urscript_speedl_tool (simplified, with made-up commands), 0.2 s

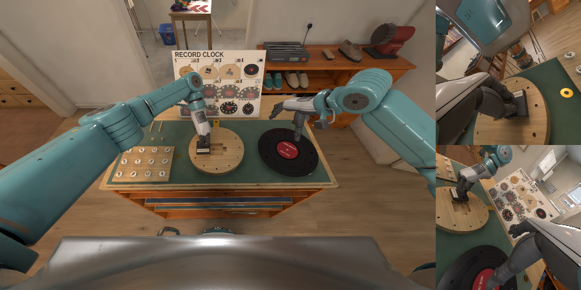R 230 375 342, 0 100 0, -51 0 86, 96, tips 15 -12 123, 21 106 124, 4 106 125. L -62 480 352, -2 100 -4, -48 3 88, 0, tips 15 -40 124, 24 -50 125, 6 -52 125. Base. Head 0 55. Camera 551, 0 82 57, 100 0 0

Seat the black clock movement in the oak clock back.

right: speedl(in_tool([0.000, 0.000, 0.000, 0.00, 0.00, 0.00]), a=5)
right: rq_move(0)
right: set_thumb([0.000, 0.000, 0.000])
right: set_index([0.000, 0.000, 0.000])
right: set_middle([0.000, 0.000, 0.000])
left: speedl(in_tool([0.071, 0.040, 0.007, 0.02, 0.05, 0.00]), a=5)
left: rq_move(255)
left: set_thumb([0.000, 0.000, 0.000])
left: set_index([0.000, 0.000, 0.000])
left: set_middle([0.000, 0.000, 0.000])
set_base([0.000, 0.000, 0.00])
set_head([0.00, 0.00])
